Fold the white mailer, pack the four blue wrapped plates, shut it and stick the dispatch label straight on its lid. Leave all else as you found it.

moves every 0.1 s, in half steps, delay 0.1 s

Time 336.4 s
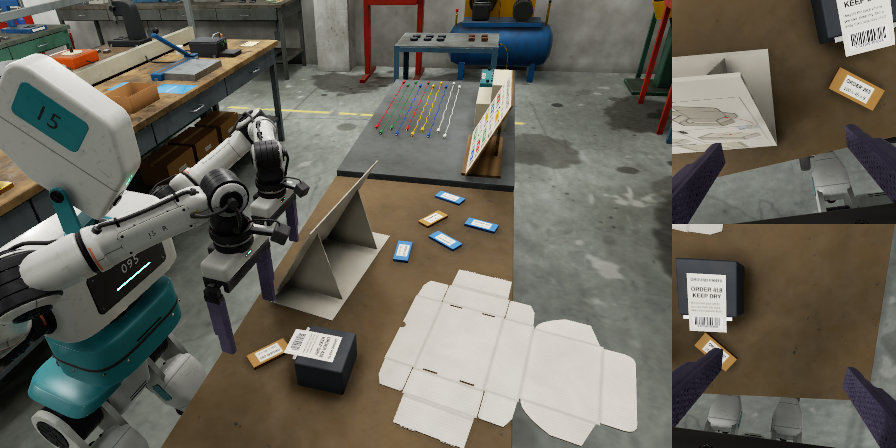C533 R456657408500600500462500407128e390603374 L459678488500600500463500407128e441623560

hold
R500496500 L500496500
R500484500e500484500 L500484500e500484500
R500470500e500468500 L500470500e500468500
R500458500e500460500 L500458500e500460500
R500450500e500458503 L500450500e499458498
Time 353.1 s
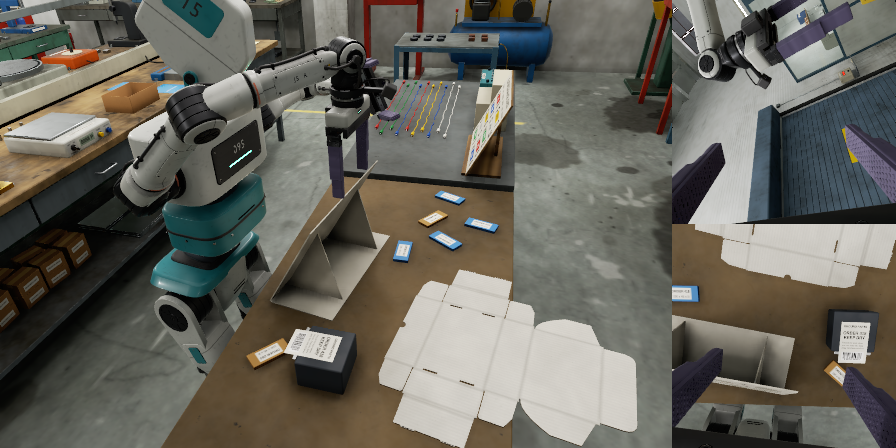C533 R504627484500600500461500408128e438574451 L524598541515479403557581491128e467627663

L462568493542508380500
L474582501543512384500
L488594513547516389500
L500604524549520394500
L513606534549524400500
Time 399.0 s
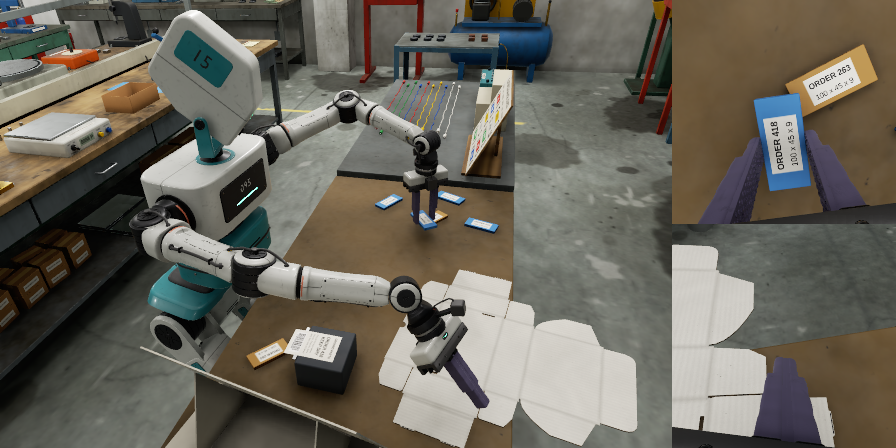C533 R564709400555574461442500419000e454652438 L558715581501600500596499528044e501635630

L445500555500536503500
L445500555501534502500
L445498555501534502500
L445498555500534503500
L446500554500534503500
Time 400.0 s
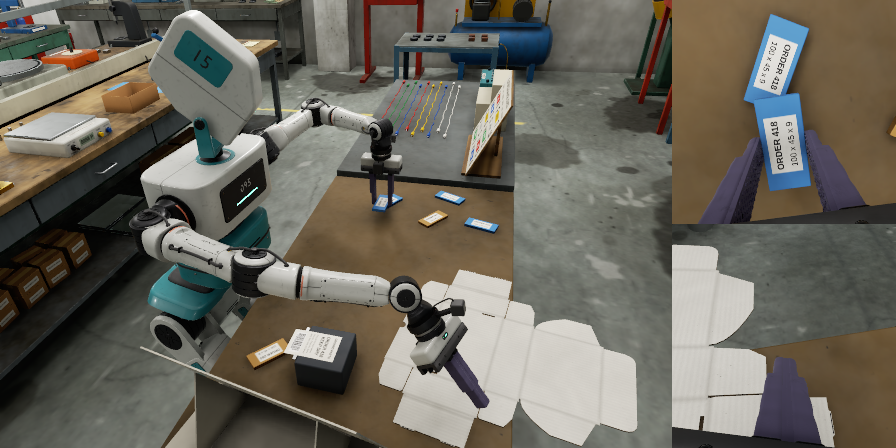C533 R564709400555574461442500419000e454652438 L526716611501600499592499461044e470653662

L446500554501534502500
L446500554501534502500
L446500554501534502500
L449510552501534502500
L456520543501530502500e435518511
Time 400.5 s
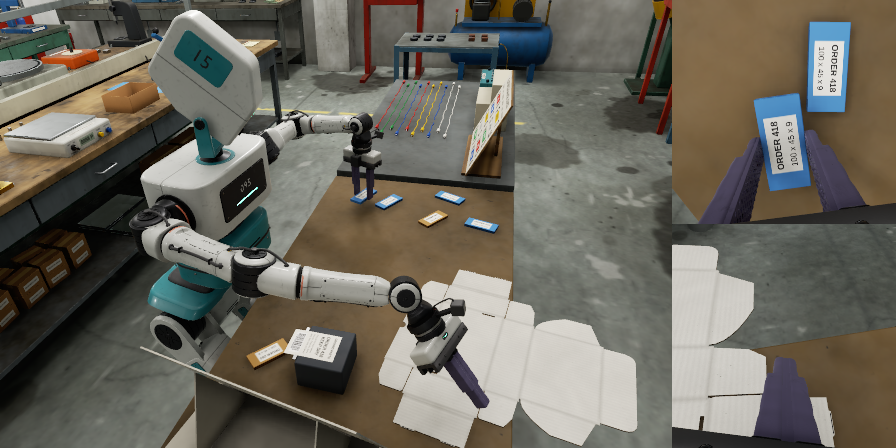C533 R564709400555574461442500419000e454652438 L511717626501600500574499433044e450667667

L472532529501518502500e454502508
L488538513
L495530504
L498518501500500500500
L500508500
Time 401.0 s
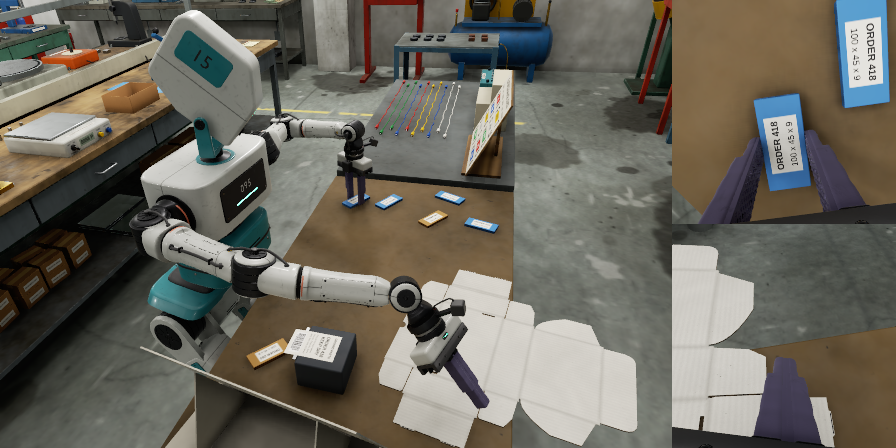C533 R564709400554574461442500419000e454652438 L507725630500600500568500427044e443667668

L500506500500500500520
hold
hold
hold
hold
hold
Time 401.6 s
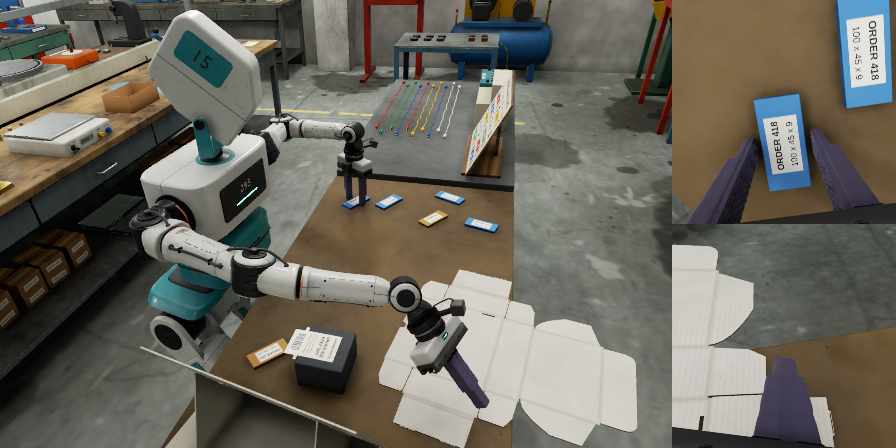C533 R564709400554574461442500419000e454652438 L507726630500600500568500427064e443667668

hold
hold
R500502500 L509460489
R500504500 L520424475500504497500
L536436450501512492500e559480492
R500504500 L552466429501520486500e570472487
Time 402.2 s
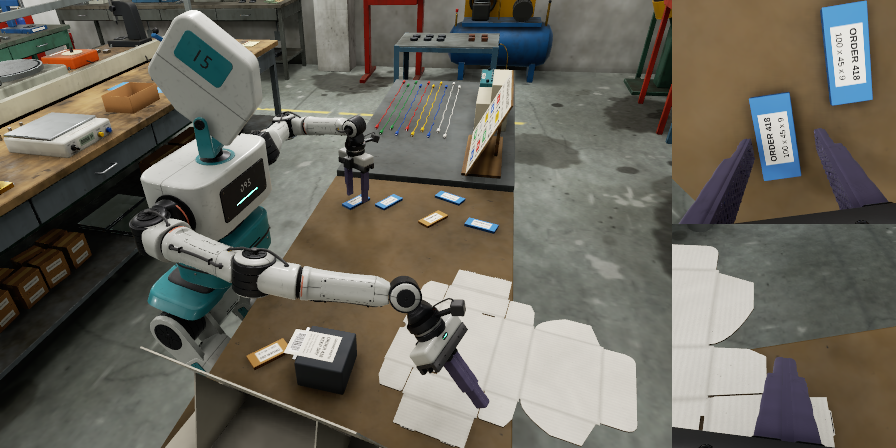C533 R564710400554574461442500419000e454652438 L511716626502600500566499425064e451664668

R500504500501500502500 L560486419503522485500e574462484
R500504500 L560494417503522485460
R500504500 L563496417501520483460
R500504500 L563498417500520484460
R500504500 L563498414500522484500
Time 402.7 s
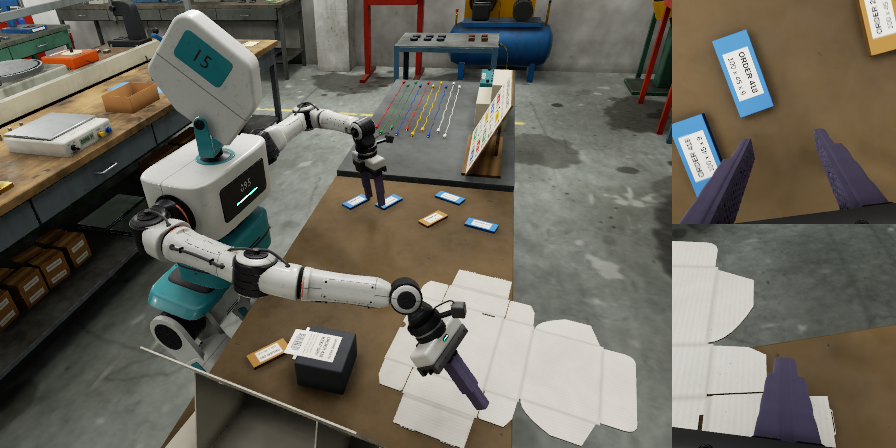C533 R564711400554575461442500419000e454653439 L527713604517599501549493413064e472652661

R500504500 L563496414501522483460
R499504498 L563496414501520483461
R499504498501500502500 L562496415500520484500e561468445
R500504500 L563496417500522484500e555468442
R501504502 L564496415500522482500e551474440
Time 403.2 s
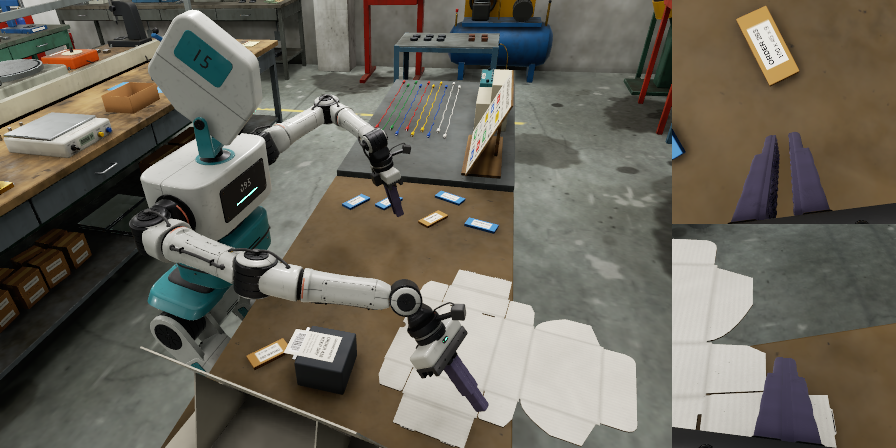C533 R564712400554575462442500419000e455654440 L545712581530595499530489405000e491642646

R500504500 L563496414500522482500e547480438
R500504500 L562496415501522483500
R500504500 L562496415501522483500
R500504500 L563496414501522483500
R500504500501500502500 L563494414501520483500
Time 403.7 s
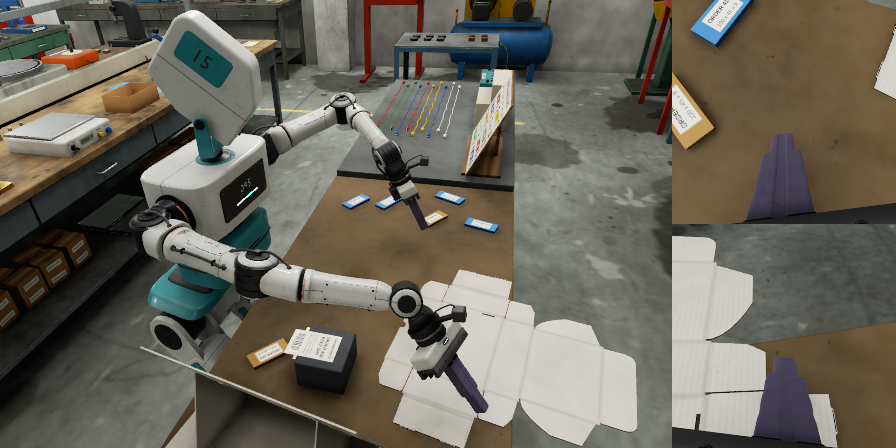C533 R564713400554575462442500419000e455654440 L562711557543590493508489401000e503638627

R500504500 L563494414501520483500
R500504500 L563496414500522484500
R499504498 L563494414501522483500e521502432
R500504500 L562494415501522483500e518500426
L562494415501522483500e515512429
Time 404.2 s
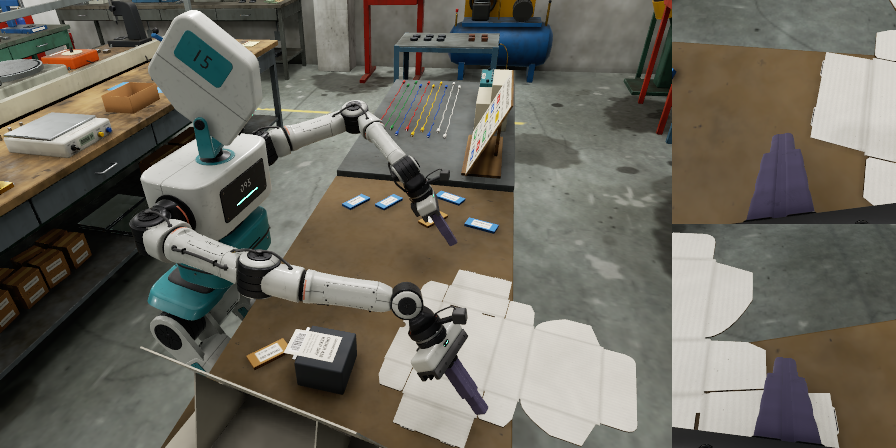C533 R564714400553576462442500419000e455655441 L580709533554583485486491401000e511639607

R500504500 L562496415501522483500e513518426
R500504500501500502500 L563496414501520483500
R499504498 L563494414501520483500
R500504500 L560496417501520483500
L560506425500518484500
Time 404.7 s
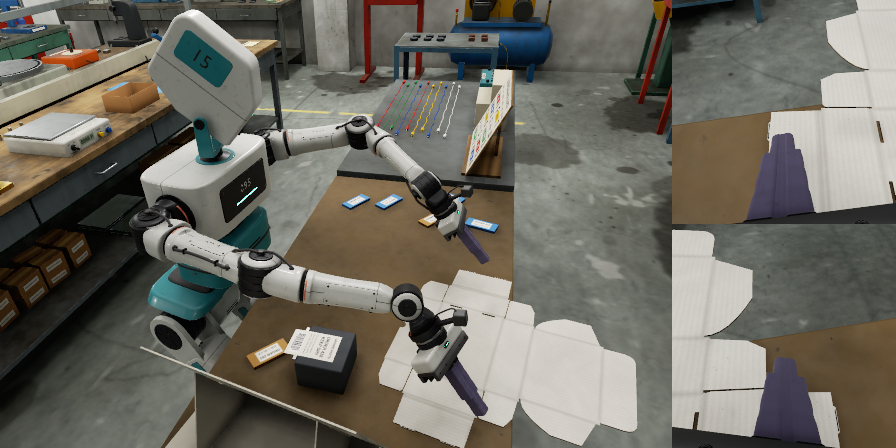C533 R564715400552576463442500419000e456656442 L597708509561575475466496406000e513645584

R500504500 L560518435500516487500
L550524454501510492500
L537524473500504494500
L529522488
L517518498
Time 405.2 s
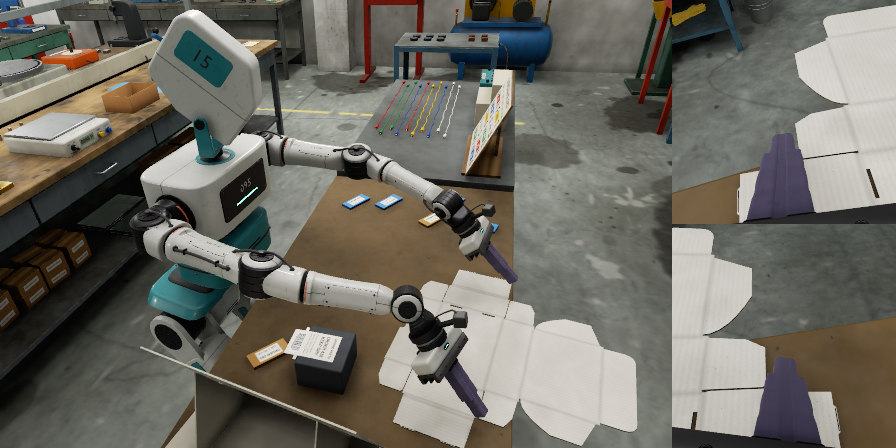C533 R564716400553576463442500419000e456656442 L609713496563571469457499410000e507658560

R500502500
hold
hold
hold
hold
R500516500497508497500 L497516500500500497500
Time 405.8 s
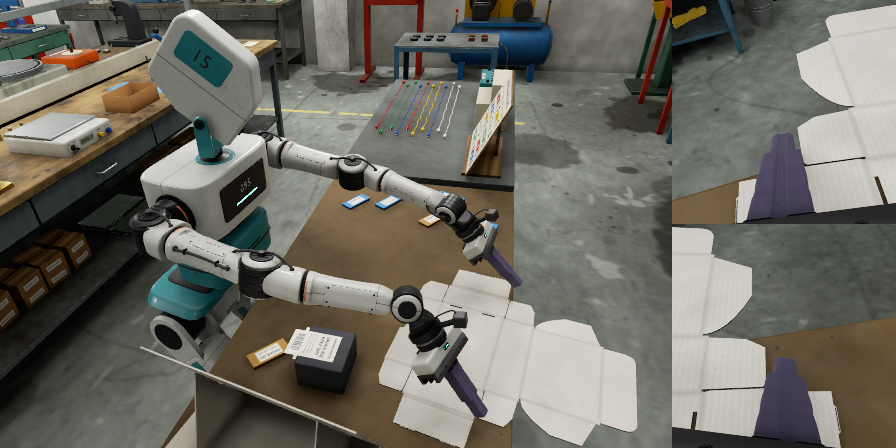C533 R564716400553576463442500419000e456656442 L611715496564571469457500410000e506659558

R500532500493514492500 L493532498498500494500
R501534502495510494500 L496536498
R500528500 L500530500
R500524500 L497526497
R500524500 L499524498
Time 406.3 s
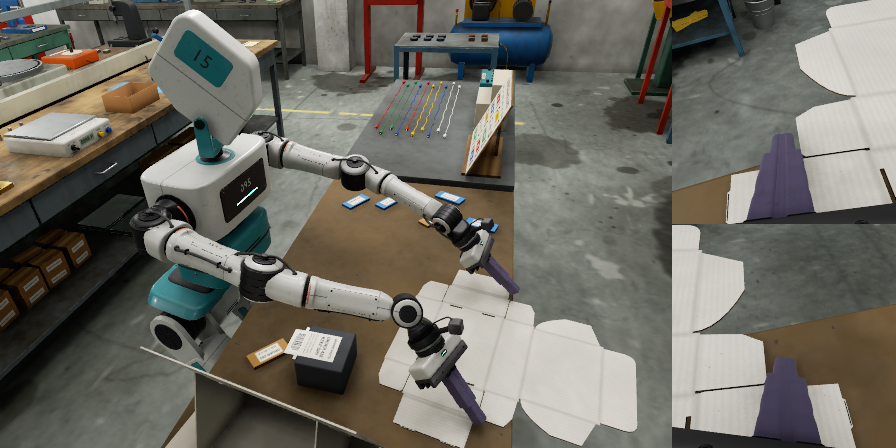C533 R564723400552573457436500423000e456660443 L610723496566569469457500410000e506663561

R500514500 L501514502
hold
hold
R498506507 L496502498
R496504511 L492500499
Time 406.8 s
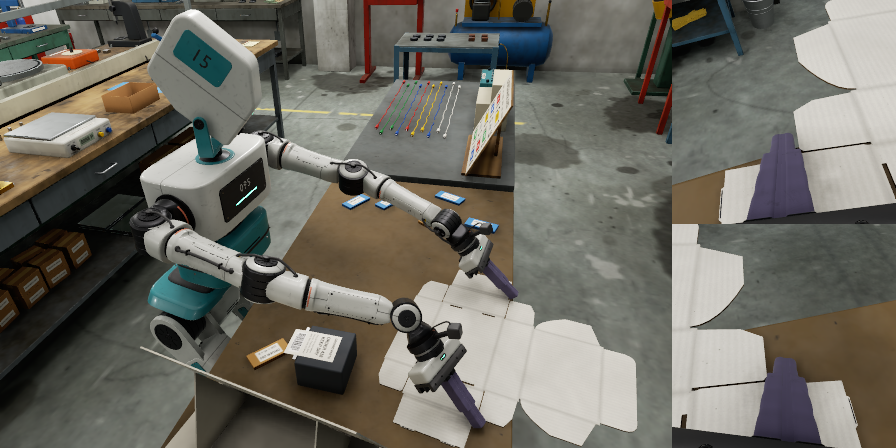C533 R564725400553573456436500423000e456661443 L610724496566568468457500410000e506664561

R497504518501498502500 L489500509
R500504524501496502500 L490500522501498502500
R503504534500494500500 L487500537501494502500
R506504540500492500500 L481502545500492503500
R504504547501490502500 L476502558501492504500
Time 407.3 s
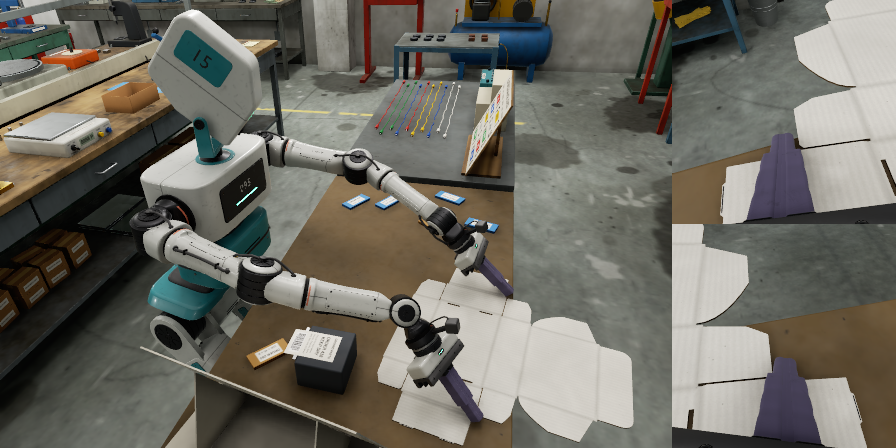C533 R564724406554572458438500421000e455658440 L606724501567569471460501408000e511657575

R503506553501490502500 L471502564504490507500
R504506557504488502500 L470504566503490510500
R504508557505488503500 L468504564503490513500
R501508557504488505500 L467504566505490515500
R500508555505488506500 L467502560505490515500
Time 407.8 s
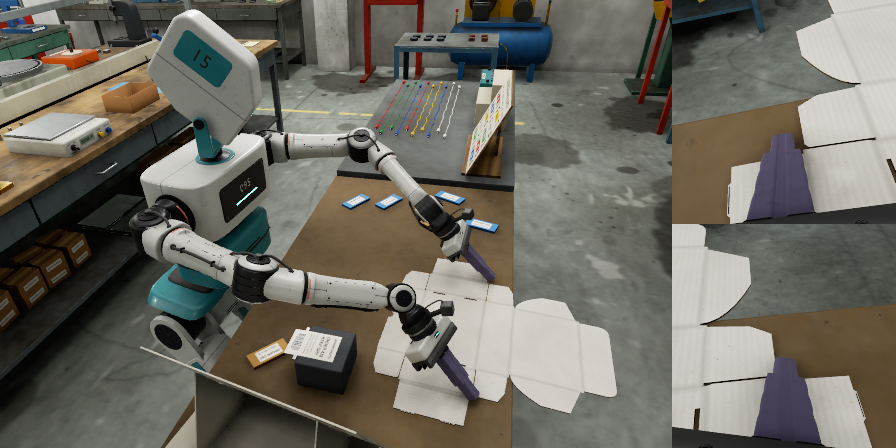C533 R565724419558573463446500416000e454655439 L598725519563574479469500405000e513650592

R500508534 L480502535
L495502510503498503500
R498508504501498502500
R500508503
R500508503
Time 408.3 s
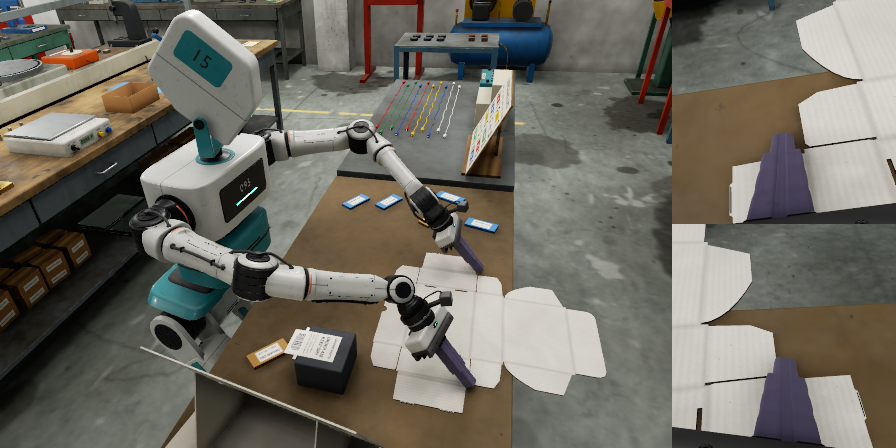C533 R565724425558574467450500413000e454655439 L594725525560578483472500404000e513648596

hold
hold
hold
L502502499
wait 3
R498508525502496506500 L485502526501496507500
R498508547505490509500 L466504553502490511500
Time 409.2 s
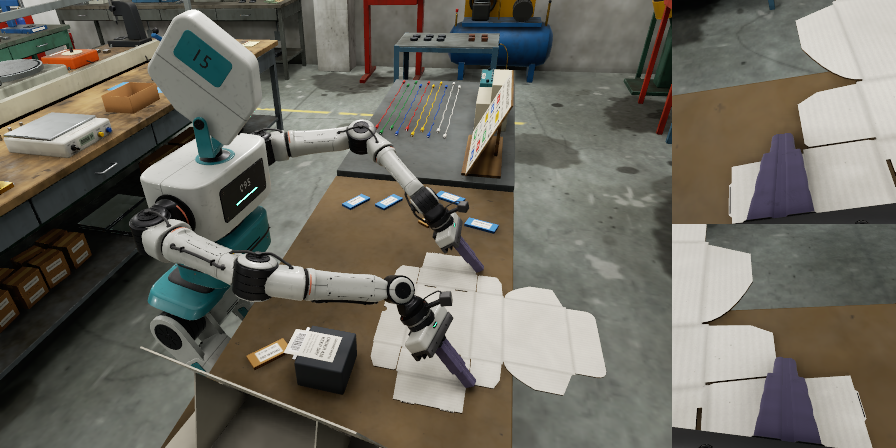C533 R565724426557575467451500413000e454655439 L593725527559579484473500404000e513648597

R497508558505488509500 L460504564503488513500e494480548
R496508556505488509500 L458504562503488513500e491476548
R496508556505488509500 L457504561503490513500
R494508558505488509500 L457504561505490515500
R490508556505490509500 L456504559504488517500
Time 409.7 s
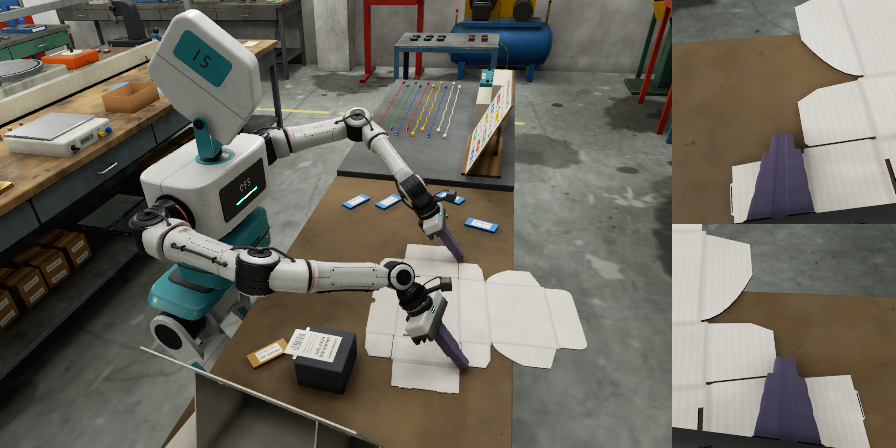C533 R564724441555581477461500408000e455653441 L581725544551585491483499401000e510643611

R489508554505490509500 L455506558504490517500
R486508557505490509500 L453504556502490514500
R483508557503490510500 L452504557502490514500
R480508557503490510500 L452504555505492515500
R475508556503492510500 L452504555502494514500
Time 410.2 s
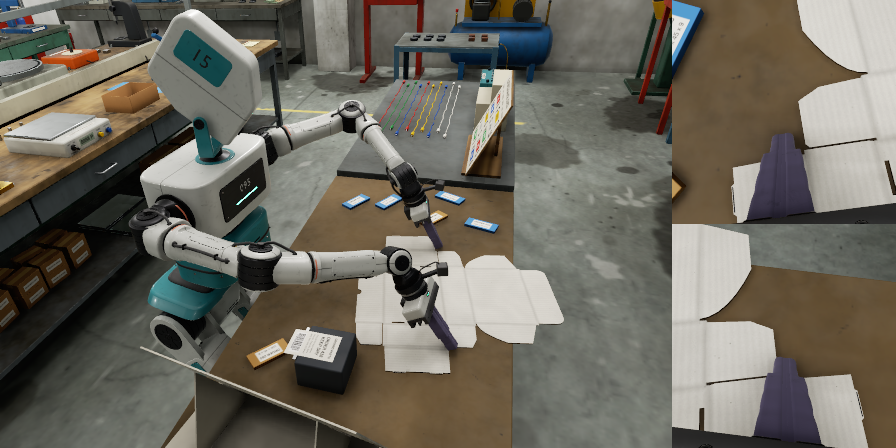C533 R560724455550585484469500405000e456652443 L567725559539592497493500400000e506641624

R469508556505494509500 L452506555502494514500
R465508557503496510500 L452506555502496514500
R455508555503500510500 L455506552502500514500
R448508553503502510500 L458506549503502516500
R450508540505504509500 L468506543505504515500
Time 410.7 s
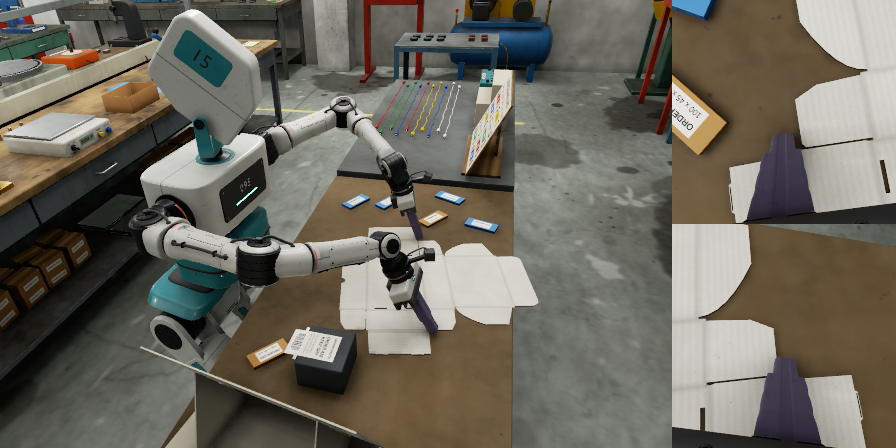C533 R549724470543589487471500404000e456648442 L554726573528596498494499400000e498643637

R454508532505508509500 L481506533503506513500e487496516
R461508523504508507500 L490504522503506510500
R472508514502506506500 L495504515502506506500
R487506503 L502500511
R499498496 L509494511
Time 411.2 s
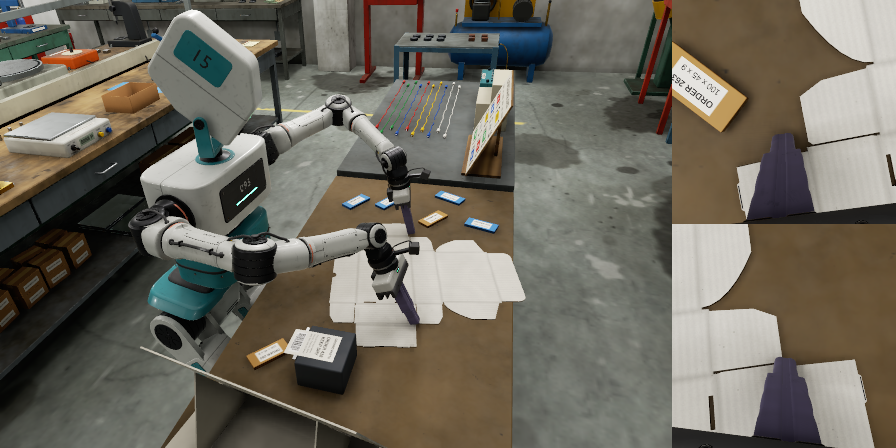C533 R541725475540591486466501406000e455646441 L551726579521598497489500401000e495643641

R503474492 L510470505
R502452493 L504450499
R500462497 L500462497
hold
hold
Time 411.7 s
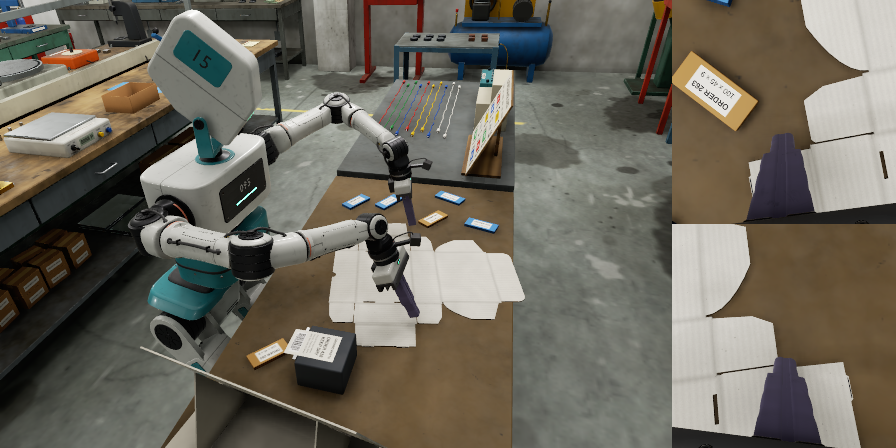C533 R541718474539591487466501406000e454643440 L552719579521598498489500401000e495641641

hold
R500498500 L500498500
R500490500e501486504 L500492500e502490499
R500478500e501472504 L500478500e502476499
R500464500e501464502 L500462500e502464499
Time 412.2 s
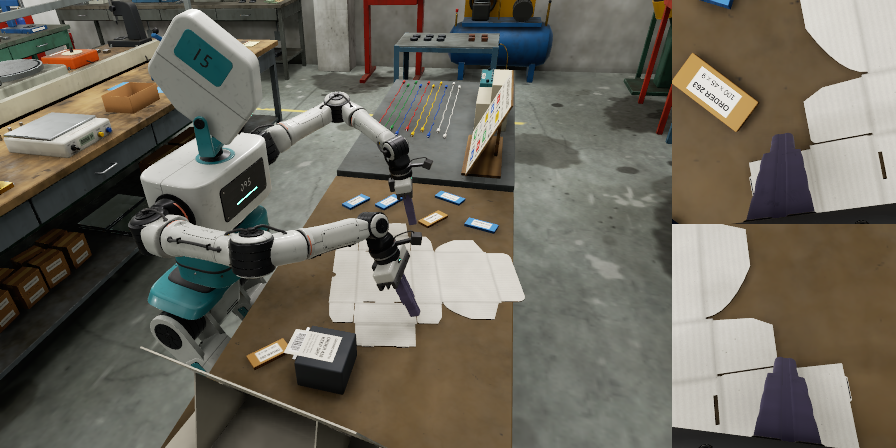C533 R541715474539591486466501406000e454640441 L552716579521598498489500401000e495638641

R500454500e501458502 L500452500e500458500
R500450500e500456500 L501452502e500458500
R500454500e500458500 L500456500e500458500
R500460500e501460502 L500460500e502458499
R500462500e501460502 L500460500e502460499
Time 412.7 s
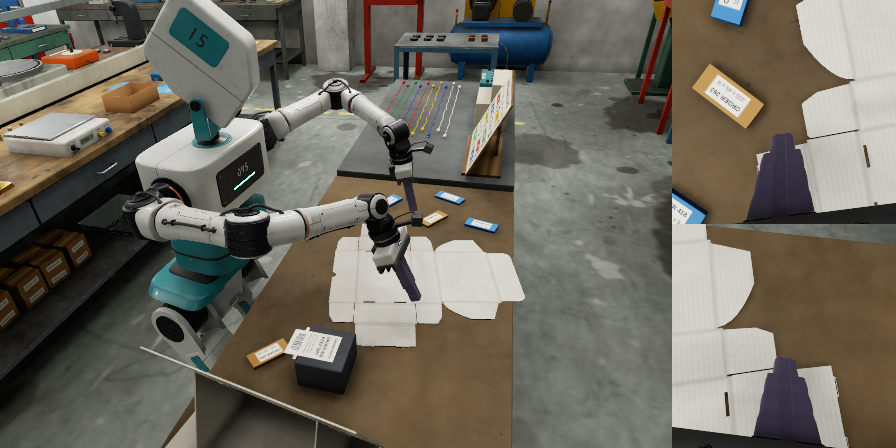C533 R541702474539591486466501406000e454628441 L552703579521598498489500401000e495626641

R500462500e501460502 L500462500e500460500
R500460500e501462502 L500462500e500462500
R500464500e501464502 L500464500e502464499
R500470500e501466502 L500470500e502464499
R500480500e501474502 L500480500e502470499
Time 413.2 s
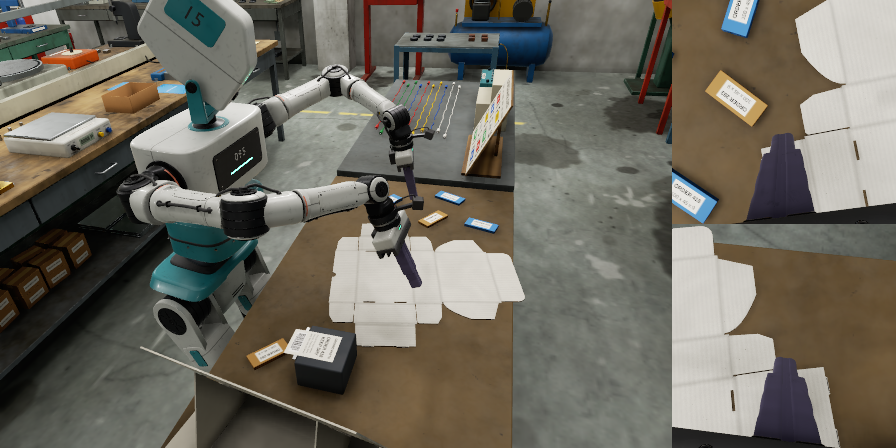C533 R541692474539591486466501406000e454617441 L552693579521598498489500401000e495616641

hold
L500500500
hold
hold
hold
B500500508
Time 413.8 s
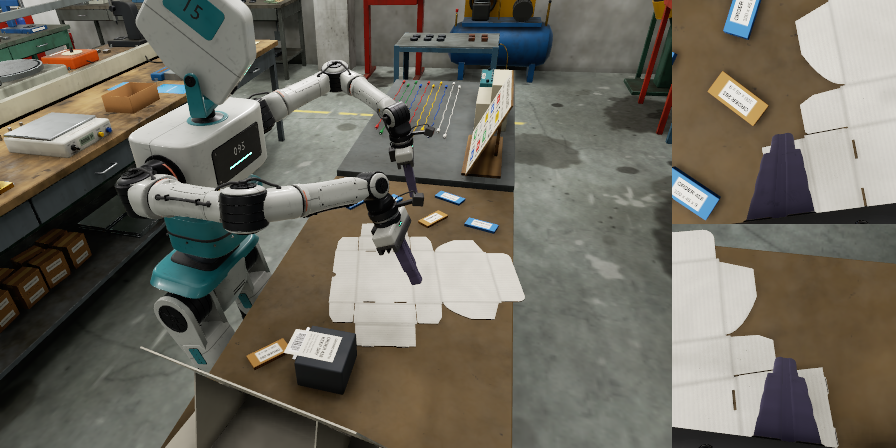C533 R541691474539591487466501406000e454616441 L552692579521598498489500401000e495614641

B500500523
R500500503 L500500503 B500500540
R501500504 B500500553
R501500504 L500500503 B500500560
B500500560
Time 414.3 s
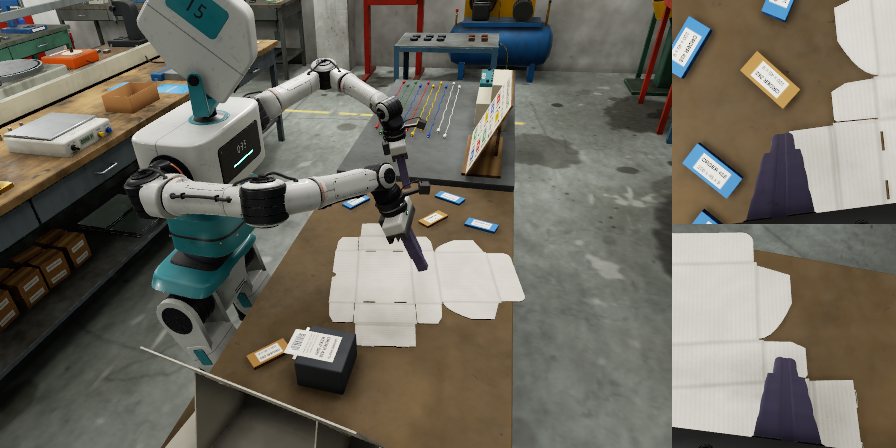C533 R549691494540591492479501402000e470616451 L546692600521598501503500400000e477614655

B500500554
B500500542
B500500526
R500500497 L500500497
R500500494 L502500496
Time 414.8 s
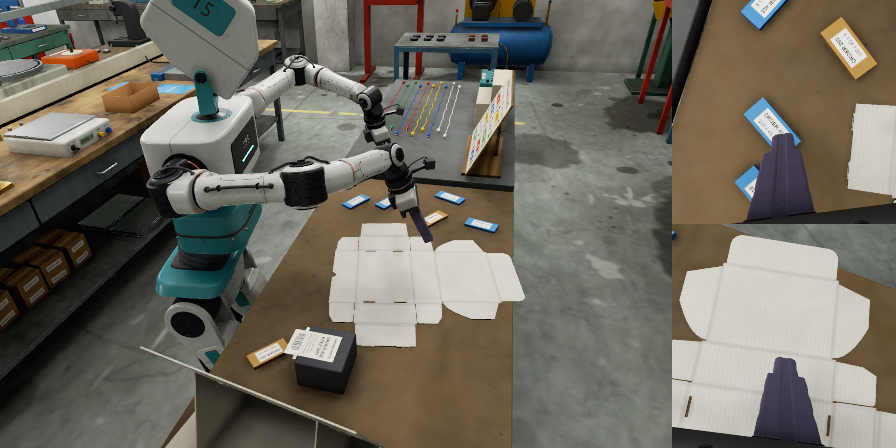C533 R555691518541591498495500400000e481616461 L534692622521598504519500402000e461614664

hold
hold
L498500501
hold
hold
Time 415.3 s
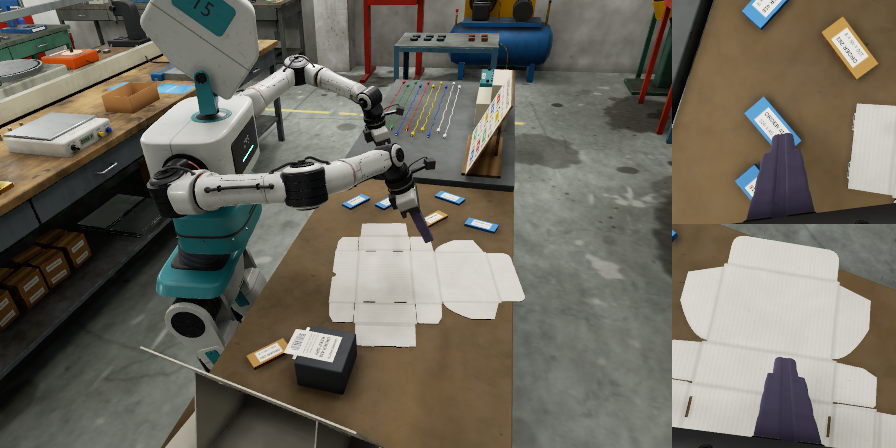C533 R555691517541591498494501400000e481616460 L535692621521598504518500402000e462614664

R493514461501500510500 L516512463500506506500
R484526424501500520500 L528524426501512510500
R483532407502500524500 L534528410500514513500
R483530409502500524500 L533528413499514511500
R482528412501502523500 L533528416498514510500
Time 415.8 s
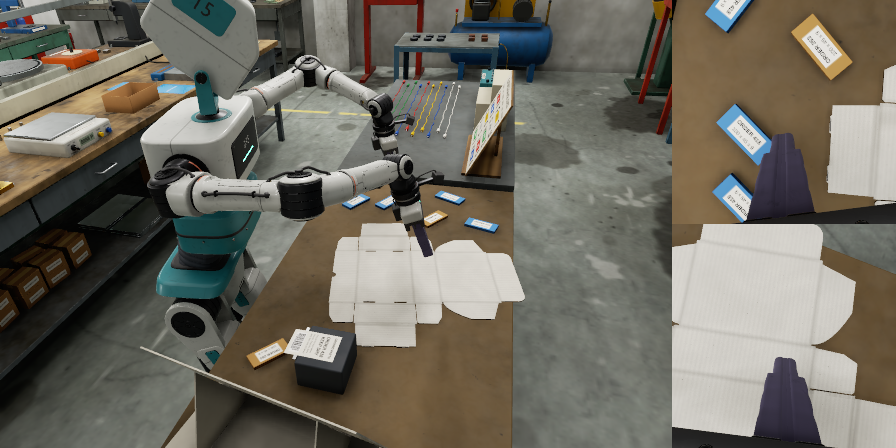C533 R552697501527596499494501400000e478620451 L541697606513599502510501400000e478614650

R481530411501502523500 L533526416499514511500
R483530409501500523500 L533526413499514511500e555514411
R482534412500500524500 L533532416499514508500
R484546426500500521500 L529546430499512508500
R487560442500502516500 L523560444498508507500
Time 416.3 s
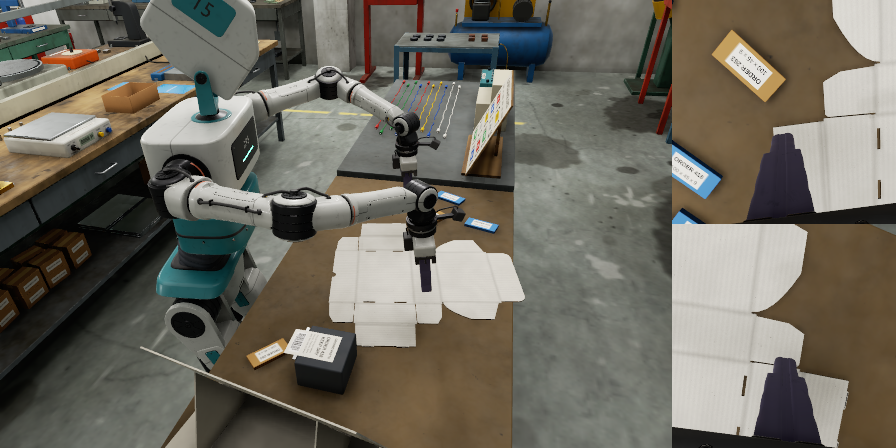C533 R547706477505600500494500400000e476627446 L550706583502600501496501400000e493620625

R493560467499502508500 L514560467500504503500
R498548489 L506550489
R500526497 L503528500
hold
hold
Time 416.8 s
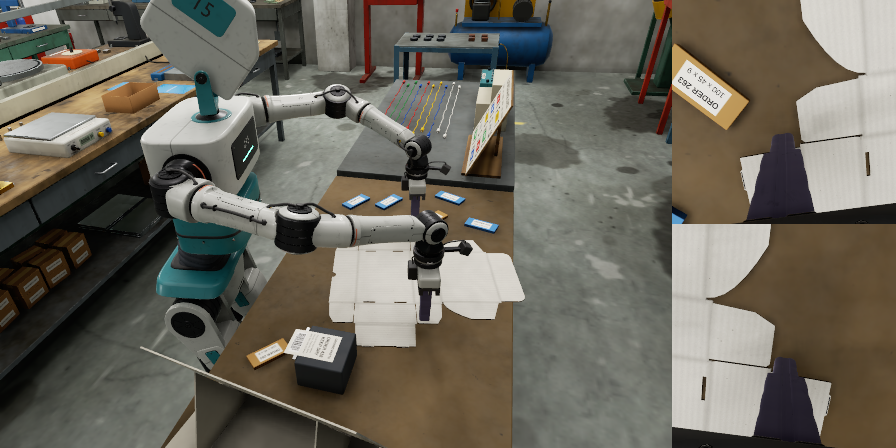C533 R546718470500600500493500400000e477633447 L553718576500600500494500400000e495627618

hold
hold
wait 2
L500498500
hold
hold
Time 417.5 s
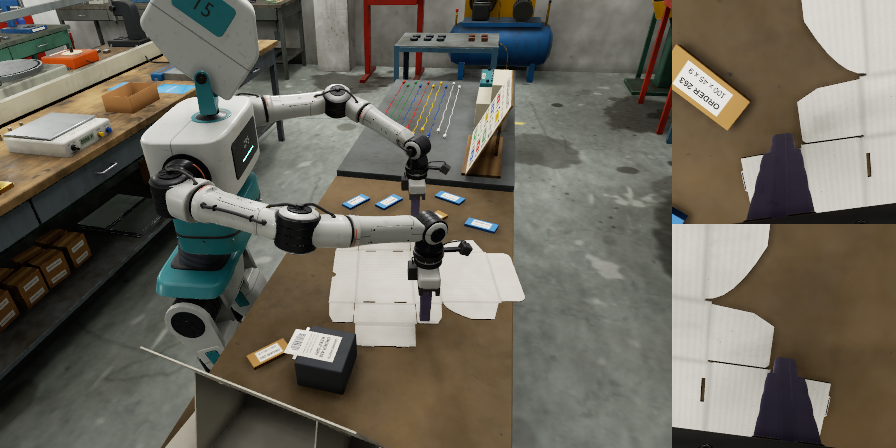C533 R546718470500600500493500400000e477633447 L553718577500600500494500400000e495627618

hold
R497524500 L496524498
R494548500 L493546495
R496548498 L496548495
R500532497 L500534497
R500516500 L500518500
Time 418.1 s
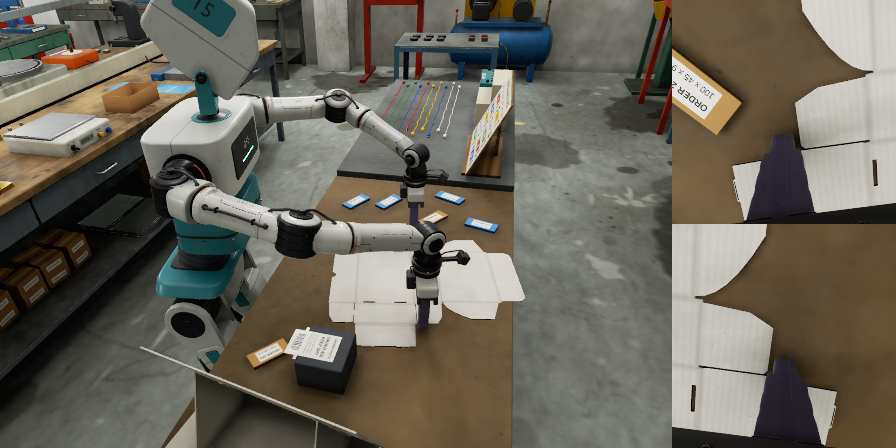C533 R545726470500600500493500400000e477637448 L552726576500600500494500400000e496632617

R500508500 L500506500
hold
hold
R494506505 L492504497
R487504509 L486502496500502500500
R479502518 L484502503
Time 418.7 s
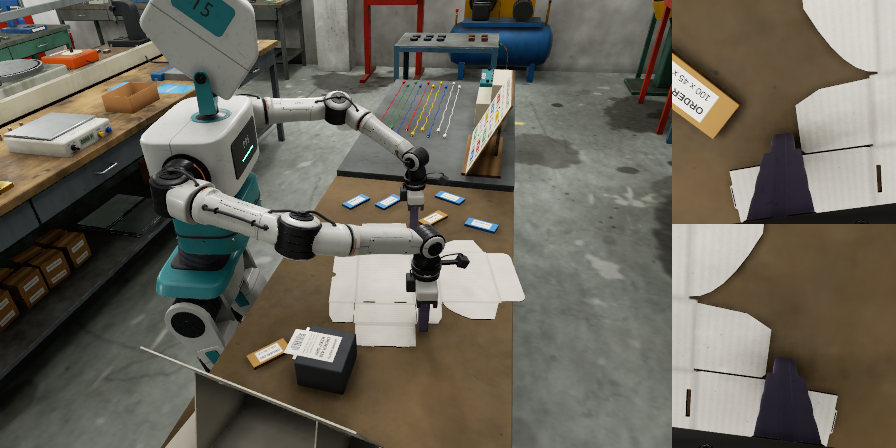C533 R545727470501600500493500400000e476637447 L552727575501600500494500400000e495632618

R476502524501502502500 L488502513498502501500
R478502524501504502500 L491502521498504501500
R480502520500504500500 L493500519500504500500
R488502513 L496500514
hold
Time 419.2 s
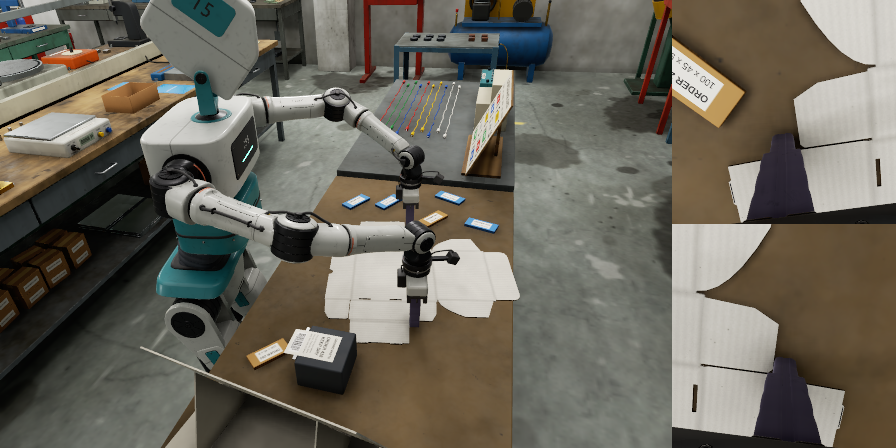C533 R539727475500600500490500400000e475636444 L549727579500600500491500400000e494631622

hold
hold
hold
R518502493 L518500500
R534502487 L533500498
R527502495 L522502489
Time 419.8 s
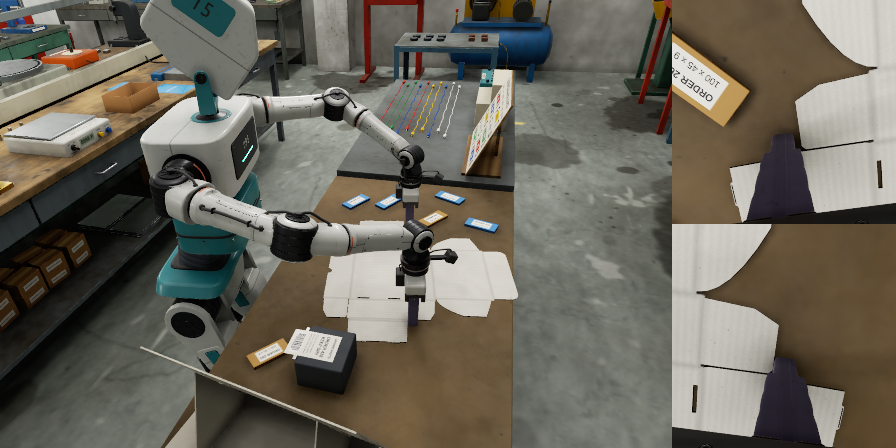C533 R542727475500600500490500400000e476637447 L552726580500600500491500400000e495632620

R510500512502500499500 L506500482498500501500
R505488515514498498500 L500486484487500500500
R502472509526500496500 L499470493476500502500
R502462511530500495500 L498462489469500503500
R502462517531500497500 L498464483469500503500
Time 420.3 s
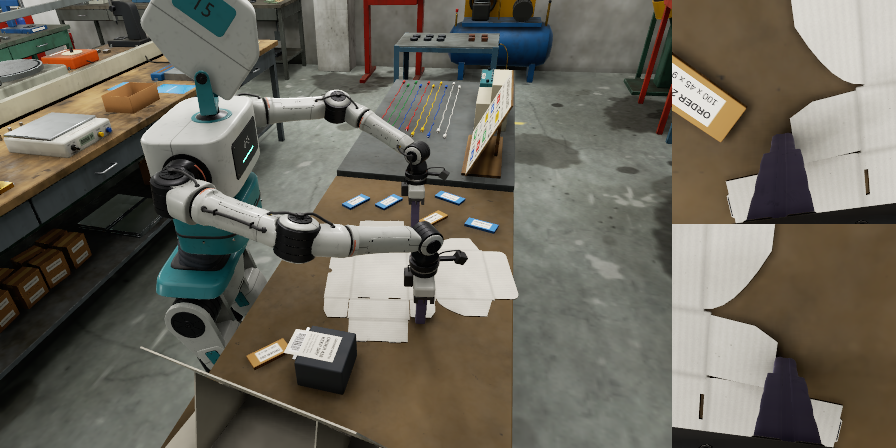C533 R544723476501599513490513401000e474637442 L553722577499599487491487401000e493632625

R502468524527500498500 L498468476473500502500
R504472529520500499500e495494491 L498472470480500501500e496492511
R503478537 L496478461489500502500e502494496
R504486544 L495486454e508496482
R505494551498498501500e515492524 L493494448503502500500e514492470
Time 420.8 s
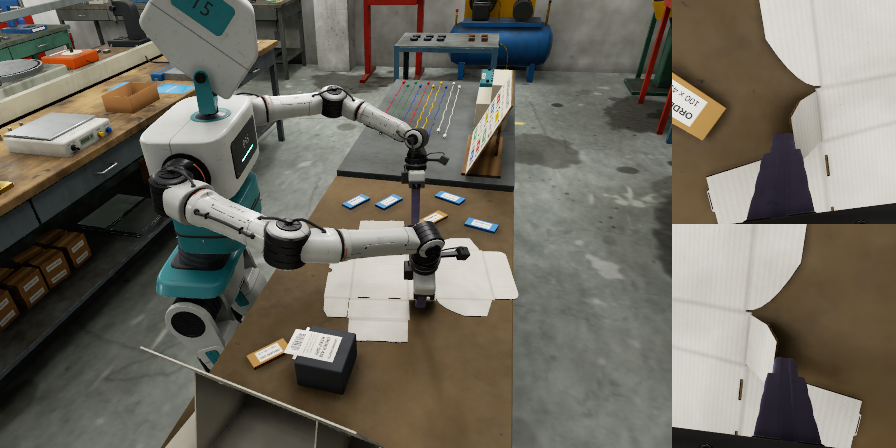C533 R545713482503595530490530405000e473636440 L553713571498595469492469405000e492631628

R506498550493498501500 L493502448508502501500
R505494543493500501500 L495498454507500499500
R504500541496500501500 L494504460
R507510539 L496512461503500500500
R504522539 L493524456
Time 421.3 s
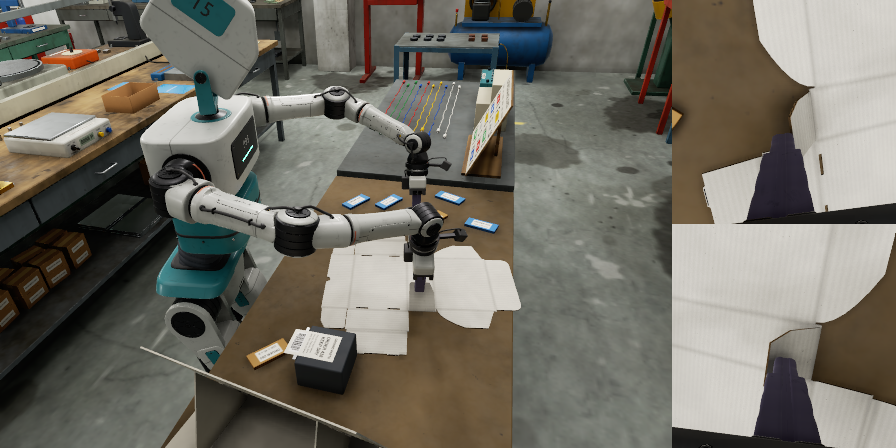C533 R546713495502597526491526404000e478634449 L552712559498597474491474404000e495629619

R504534536 L491544450
R507542533500502500500 L487566445
R505538527 L498544467
R501530523 L497530481
R502528511 L496538483
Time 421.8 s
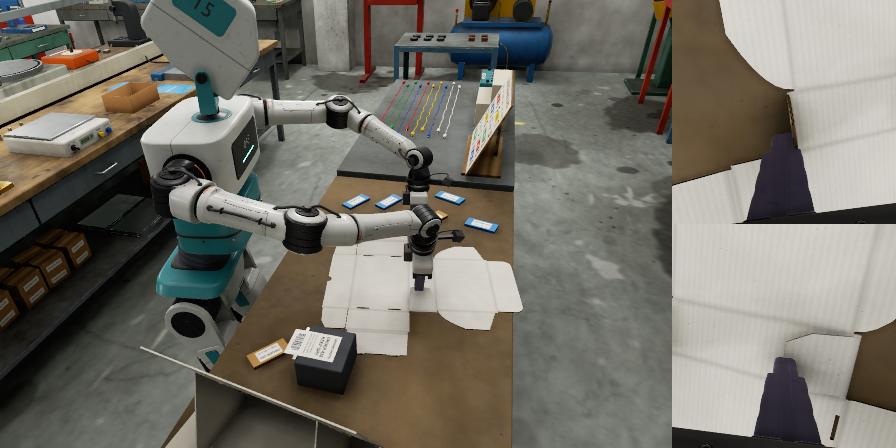C533 R547722504502597526491526404000e480639456 L551720549498597475491475404000e496634610

R504524505 L494544484498500501500
R504524505 L494548484
R503526503 L493552485
hold
R504520499 L492546488
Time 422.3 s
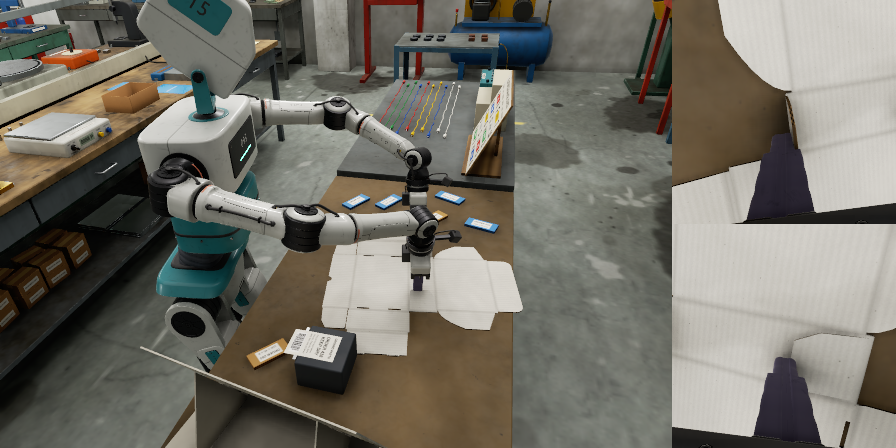C533 R546723505503597525491525404000e480640457 L551720549499597474491474404000e496635610

R501492483494498502500 L495518504507500502500
R499460462489498502500 L498486525514500501500
R496448434484500503500 L500468555518500500500
R486454428481500503500 L500460574519500497500
R455480438486500502500 L472480574514500498500
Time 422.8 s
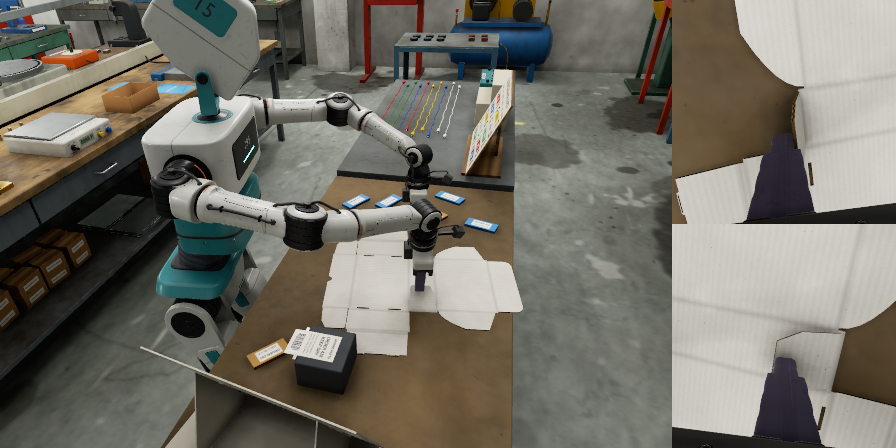C533 R546716495501599516491516402000e479632451 L551715557499599484491484402000e496628615

R429502451490500501500 L441500564510500499500e482464571
R412506462493500501500 L424504555507500499500e478464572
R409504470496500501500 L417502551506500500500
R408504476495500504500 L414504545505500503500
R406502480495500504500e457482450 L413502540507500502500e486492530
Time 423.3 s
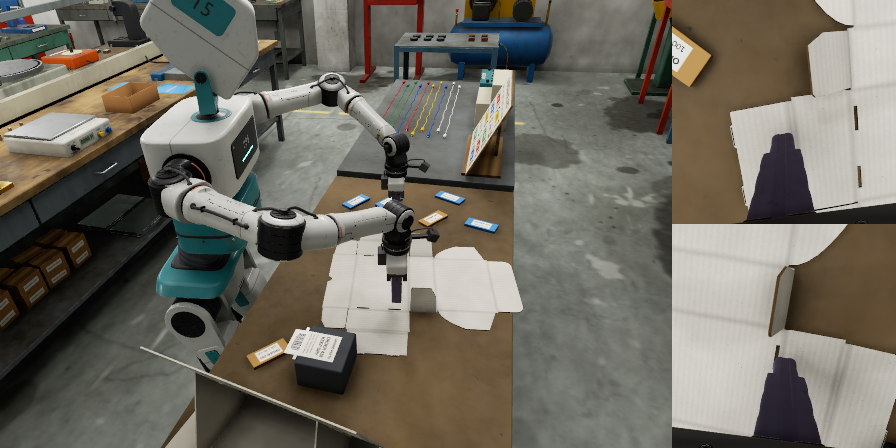C533 R525715483502600507491508401000e467627431 L533715573500600492491492401000e489620635

R406502483494500502500 L411500537506500500500e469486553
R405502484494500502500 L409500536504500499500e466486553
R405504487494500502500 L412504536506500500500e471490540
R409510486494500502500 L417510532507500502500
R431516491 L433516523
